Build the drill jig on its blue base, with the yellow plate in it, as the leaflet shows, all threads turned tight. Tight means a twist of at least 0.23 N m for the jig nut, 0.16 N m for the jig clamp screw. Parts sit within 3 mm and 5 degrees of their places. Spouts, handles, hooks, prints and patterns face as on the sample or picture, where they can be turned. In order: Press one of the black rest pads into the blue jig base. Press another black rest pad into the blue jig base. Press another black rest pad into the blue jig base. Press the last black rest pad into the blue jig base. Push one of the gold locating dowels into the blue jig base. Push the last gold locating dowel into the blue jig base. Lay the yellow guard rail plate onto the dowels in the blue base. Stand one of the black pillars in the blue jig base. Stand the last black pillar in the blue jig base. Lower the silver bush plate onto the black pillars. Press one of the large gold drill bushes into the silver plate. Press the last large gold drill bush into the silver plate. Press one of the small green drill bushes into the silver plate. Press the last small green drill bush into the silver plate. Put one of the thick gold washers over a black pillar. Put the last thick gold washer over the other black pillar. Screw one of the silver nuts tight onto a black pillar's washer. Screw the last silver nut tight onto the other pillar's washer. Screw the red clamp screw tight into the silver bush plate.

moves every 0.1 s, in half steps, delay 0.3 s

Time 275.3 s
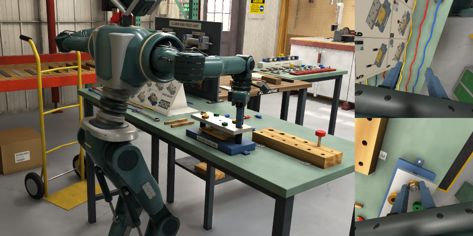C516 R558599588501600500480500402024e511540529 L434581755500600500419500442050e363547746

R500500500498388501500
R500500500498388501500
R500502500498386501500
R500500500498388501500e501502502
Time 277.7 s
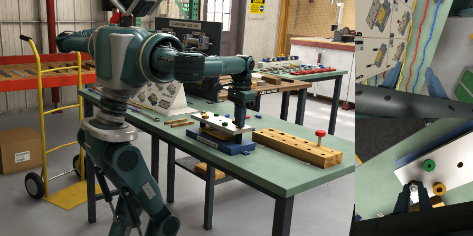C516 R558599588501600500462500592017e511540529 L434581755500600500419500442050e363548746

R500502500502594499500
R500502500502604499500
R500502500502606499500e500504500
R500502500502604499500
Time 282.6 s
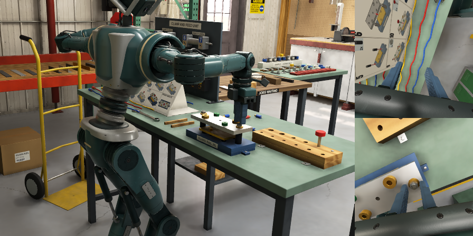C516 R559596588502600500550499413026e511541529 L434581755500600500419500442050e363547746

R500500500498396501500
R500498500498402501500e499504498
R504492500500436500500
R513486499500468500500
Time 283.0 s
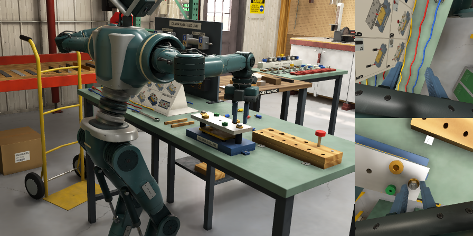C516 R559596588501600500595499470026e511540529 L434581755500600500419500442050e363548746

R529482496501482502500
R547482493498480501521
R563486490498472501500
R573488488498468501500
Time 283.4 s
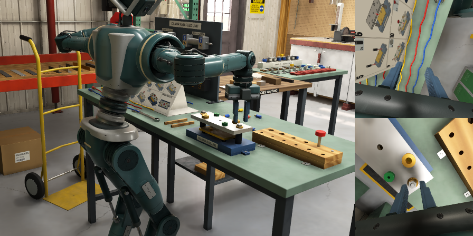C516 R560595588502600500598498519026e511541529 L434581755500600500419500442050e363547746

R580488488500466500500
R579488486500464500500
R577490487497464499500
R578490488497464499500
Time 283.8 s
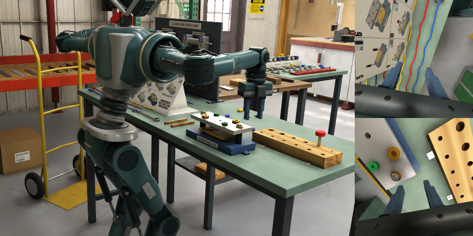C516 R572592586501600500593499537046e519541532 L434581755500600500419500442050e363547746

R578490488498464501500
R580488488500464500500
R577490487499464498500
R577490487497464499500
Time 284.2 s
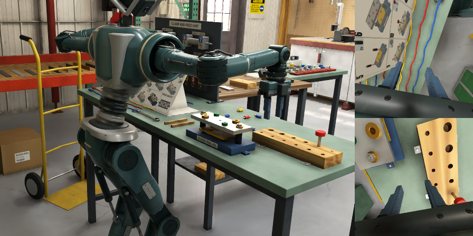C516 R588589584501600500580499559047e529542537 L434581755500600500419500442050e363547746

R578488488498464501500
R578488488498464501500
R580492488497462499500
R575498487497464499500
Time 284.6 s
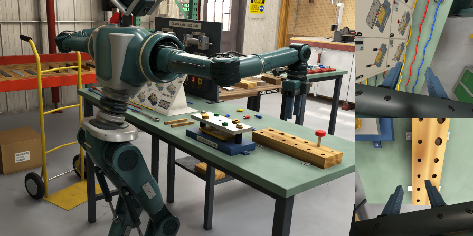C516 R605587581501600500562500578047e540544544 L434581755500600500419500442050e363547746

R563518490499472498500
R544536492499480498500
R524540494497488499500e513502514
R510528498
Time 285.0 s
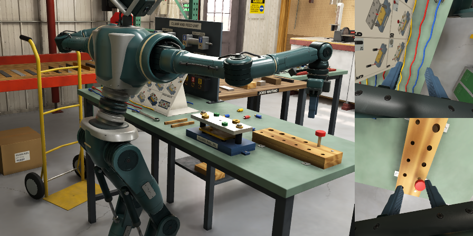C516 R621585579501600499540501592047e551545555 L434581755500600500419500442050e363547746

R502514499
hold
hold
hold
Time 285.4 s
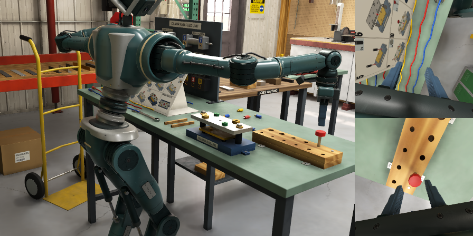C516 R627592578501600498531501595047e554545559 L434581755500600500419500442050e363547746

R501506502
R502514504
R502526506
R504536505
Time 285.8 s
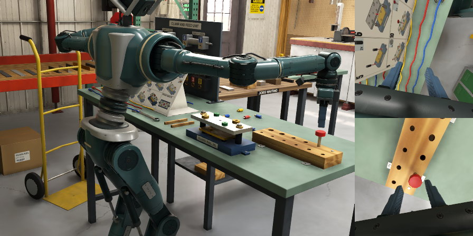C516 R627593577502600498531501595047e554546559 L434581755500600500419500442050e363547746

R503536503
R500530500
R500520500
R500512500
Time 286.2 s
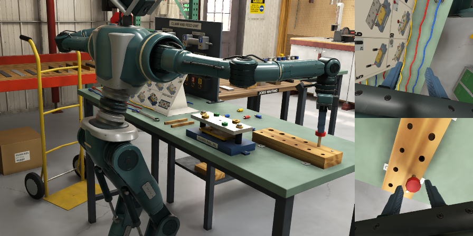C516 R628599579501600498531501595047e554547560 L434581755500600500419500442050e363547746

R500506500
hold
hold
R500500500500498500460
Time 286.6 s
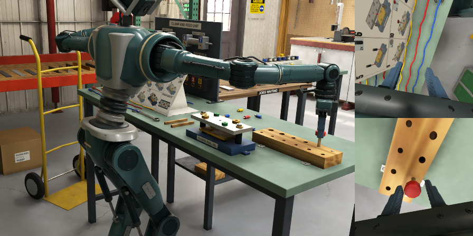C516 R628603579501600498531501595047e554548560 L434581755500600500419500442050e363547746

R500500500500498500460
R500500500500500500460
hold
hold
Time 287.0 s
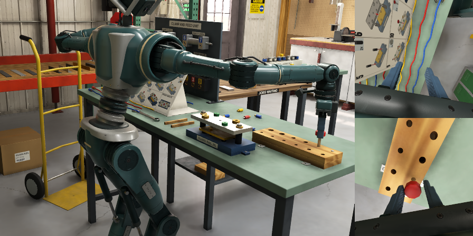C516 R628603579501600498530501595036e554548560 L434581755500600500419500442050e363547746

hold
R500490500
R500478500
R500464500
R496456502
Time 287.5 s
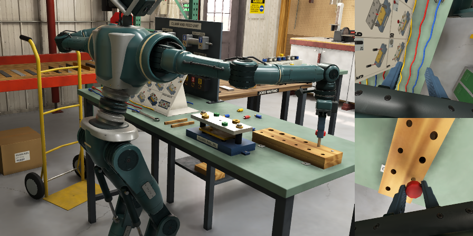C516 R628603579501600498531501595032e554548560 L434581755500600500419500442050e363547746

R487448510500494500500
R469444520501486502500
R448454531501476502500
R430470539501468502500
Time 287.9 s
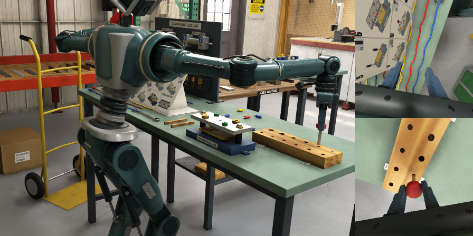C516 R627595579502600498530501595032e554547559 L434581755500600500419500442050e363547746

R421484545501462502500
R419488545501462502500
R419490545501462502500
R419490545501464502500
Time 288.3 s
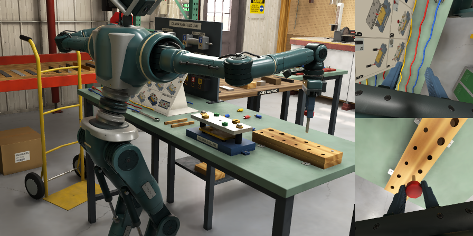C516 R615587585502600498512501599032e550545553 L434581755500600500419500442050e363547746

R420490547501464502500
R420490547499462503500
R420490547499462503500
R421490545501462502500
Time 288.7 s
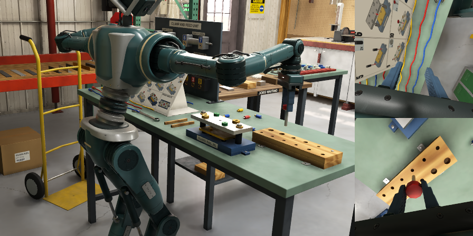C516 R599584594502600499485501599032e543544546 L434581755500600500419500442050e363547746

R420490547501462502500
R420490547501464502500
R420490547501464502500
R421490545501464502500
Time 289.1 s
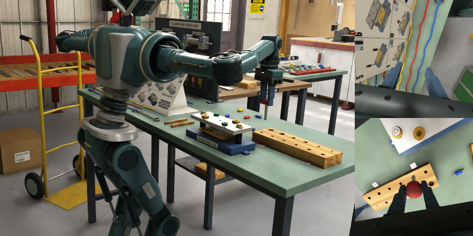C516 R582582604502600499459502591032e540543544 L434581755500600500419500442050e363547746

R430490541501466502500
R441490534501472502500
R458494524499480503500
R474496516501488502500
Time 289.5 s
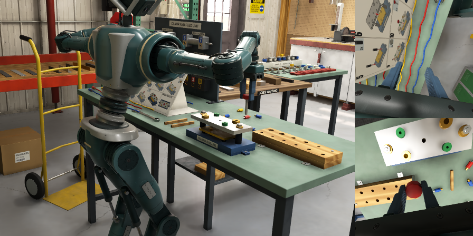C516 R565580613502600499437502577032e540543544 L434581755500600500419500442050e363547746

R488498507500494500500
hold
hold
hold
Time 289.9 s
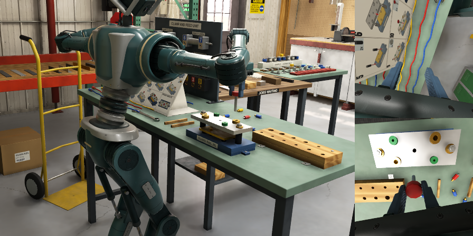C516 R557579617501600499427502569032e543543546 L434581755500600500419500442050e363547746

B496501500
B483502499
B468503499
B460503499
B464503499
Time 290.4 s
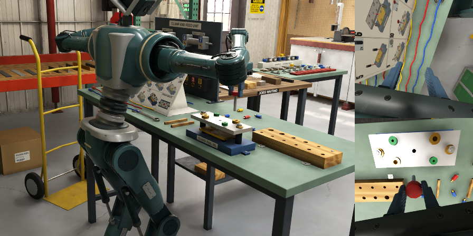C516 R557579617502600499427502568032e542543546 L434581755500600500419500442050e362547745

B478502499
hold
hold
hold
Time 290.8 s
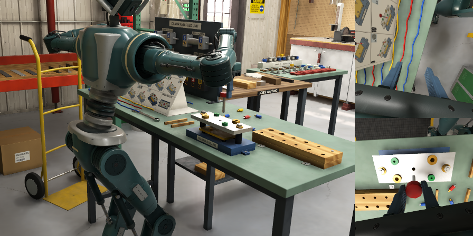C516 R544579609502600499427502569032e530543539 L422580747500600500419500442050e351547738

R500500500
hold
hold
hold
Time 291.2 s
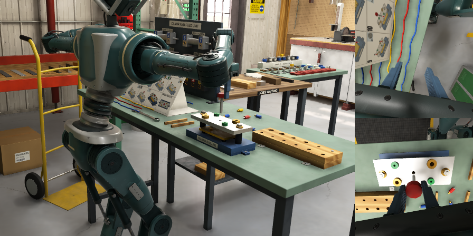C516 R543579609502600499427502569032e529543538 L421581747500600500418500442050e349547737

R499506498
R501510497
R501514497
R502512499
